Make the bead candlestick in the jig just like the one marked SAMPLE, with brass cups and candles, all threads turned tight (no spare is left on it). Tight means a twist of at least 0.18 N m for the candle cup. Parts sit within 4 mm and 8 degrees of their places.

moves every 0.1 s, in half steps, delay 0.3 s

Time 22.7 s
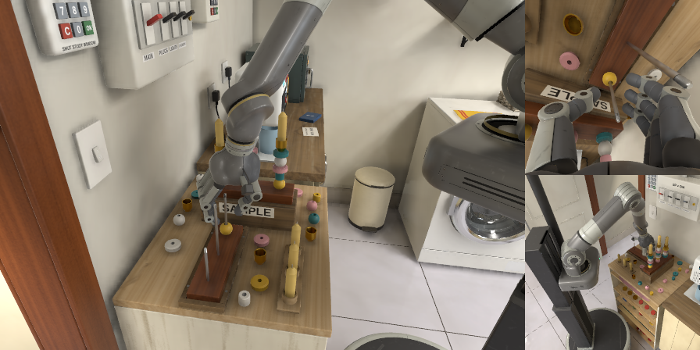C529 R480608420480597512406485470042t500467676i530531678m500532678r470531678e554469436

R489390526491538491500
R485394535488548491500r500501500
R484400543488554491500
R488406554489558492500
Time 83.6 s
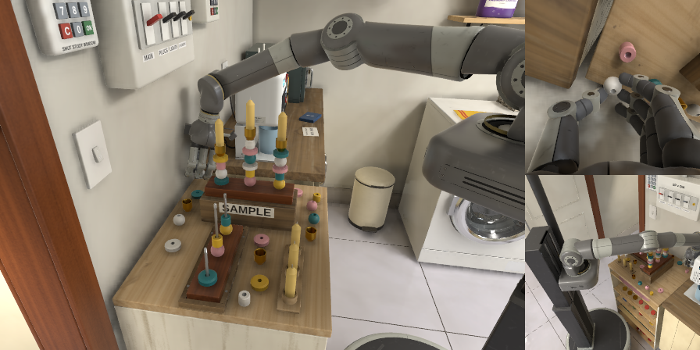C529 R449627493474596493525500403016t500479675i530518678m500519678r470516676e553519466

R516406437494538506500
R502412428496536505500
R493422415496530502500
R491432407497526499500
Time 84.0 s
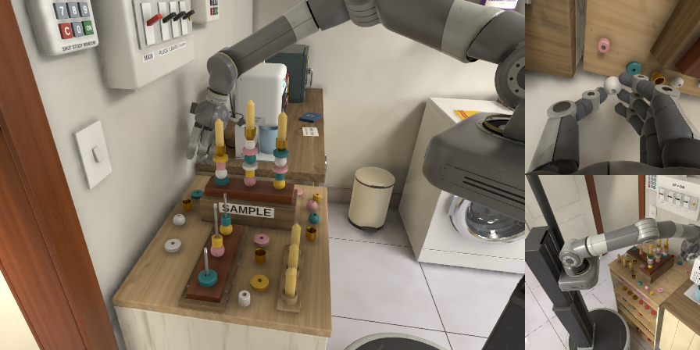C529 R455607484467594497501497400016t500479675i530518678m500518678r470516676e563493467

R494446399499516498500
R499460392500506496500
R504474389501498493500
R507486387501492493500
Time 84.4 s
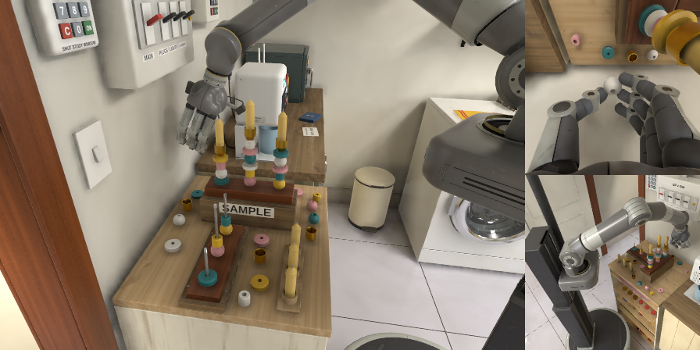C529 R453590465465594503479495402016t500479675i530518678m500518678r470516676e562474453

R514496386501486493500
R518502386501480493500
R521508387502478490500
R522512388502478490500
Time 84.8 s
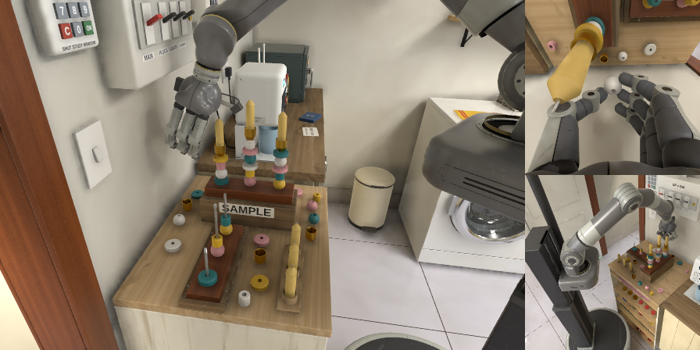C529 R455585440469595503481497402016t500479675i530518678m500518678r470516676e559466441

R525516389501476493500
R530520391502474495500
R533524392501472497500
R533526392500472500500
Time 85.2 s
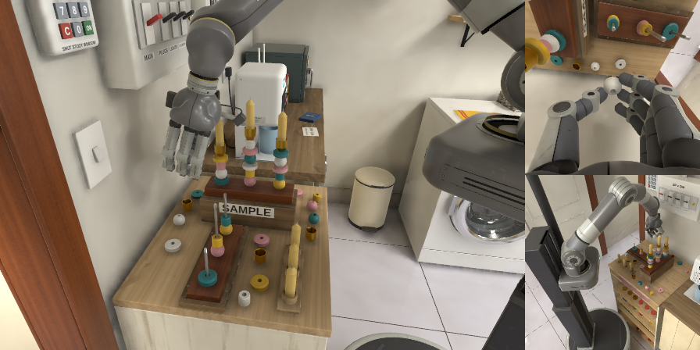C529 R460588414475597499498499400016t500479675i530518678m500518678r470516676e556464432

R532528403499476503500
R531526418499478503500e488502477
R523520445499484503500e491504487
R513512473499492503500
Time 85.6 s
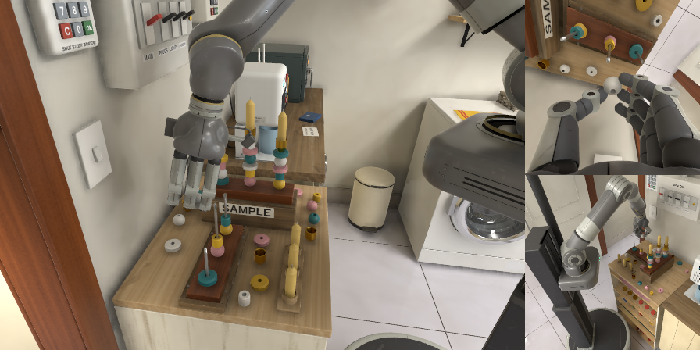C529 R467593390477597495519500402016t500479675i530518678m500518678r470516676e553463424

R506506490
hold
R500502500
hold
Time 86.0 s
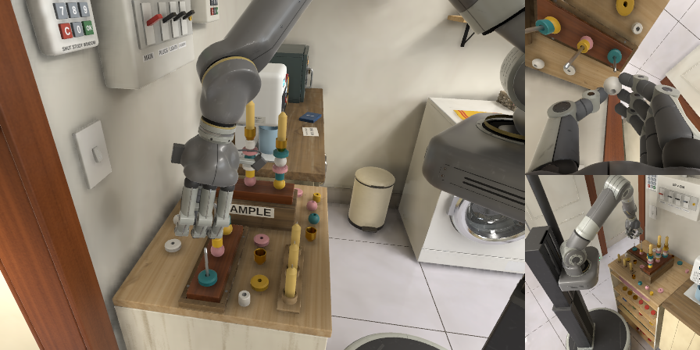C529 R471597380475597493528500404016t500479675i530518678m500518678r470516676e551464421

Rt500505498i500493498m500495498
hold
hold
R500508500499498498500
